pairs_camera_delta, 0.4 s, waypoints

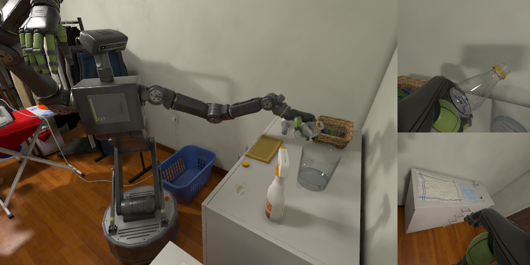R -363 -179 533, 3 87 49, 17 48 -86, 96, tips 15 -12 123, 21 106 124, 4 106 125, -13 107 122, -28 104 102. L 455 19 814, 23 95 -22, -96 26 13, 15, tips 16 -31 121, 20 -65 124, 3 -58 124, -12 -63 121, -28 -86 110. Camera 562, -3 -87 -49

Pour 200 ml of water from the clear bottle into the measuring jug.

R: position x=+0 y=+0 z=+0 | L: position x=-6 y=-7 z=-7 rotation rx=-15.0 ry=-1.2 rz=+3.2 grip=-14 thumb thumb_x=+3 thumb_y=-31 thumb_z=-13 index index_x=+0 index_y=+20 index_z=-6 middle middle_x=+1 middle_y=+9 middle_z=-4 ring ring_x=+0 ring_y=+3 ring_z=-1 little little_x=+0 little_y=+0 little_z=+0
